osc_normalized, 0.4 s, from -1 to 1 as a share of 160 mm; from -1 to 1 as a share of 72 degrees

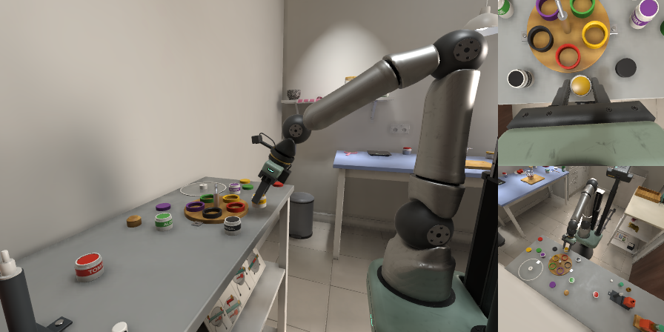R 452 18 51, 46 2 -89, 3 -100 0, 41. Base. Camera 228 657 288, 36 -91 -21, -93 -37 -1

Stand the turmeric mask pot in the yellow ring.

[0.421, -0.132, 0.149, 0.000, 0.002, -0.019, 0.43, 0.000, 0.000, 0.000]
